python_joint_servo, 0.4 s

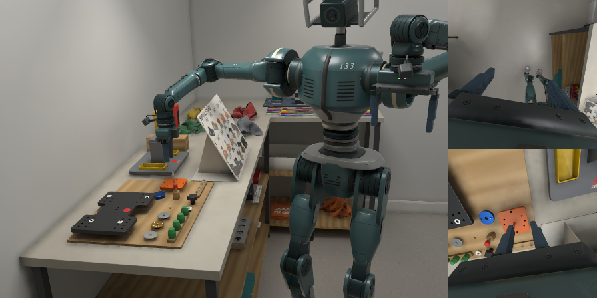R joints 98 91 -113 96 88 -76 70, 355 -535 124, 0 -1 -100, -90 -43 1, 34. L joints 131 51 -116 86 -66 99 -149, 476 325 392, 0 0 -100, 0 -100 0, 110. Torso joints 489. Base. Camera 1488 565 673, -76 -56 -32, -58 81 -4
right.servo_j([1.718, 1.585, -1.973, 1.672, 1.531, -1.323, 1.221])
right.gripper.move(0.034)
left.servo_j([2.286, 0.894, -2.023, 1.494, -1.155, 1.732, -2.608])
left.gripper.move(0.110)
torso.move(0.489)
base.move(0.000, 0.000, 0.000)

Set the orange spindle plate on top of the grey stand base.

right.servo_j([1.657, 1.501, -1.993, 1.707, 1.522, -1.241, 1.341])
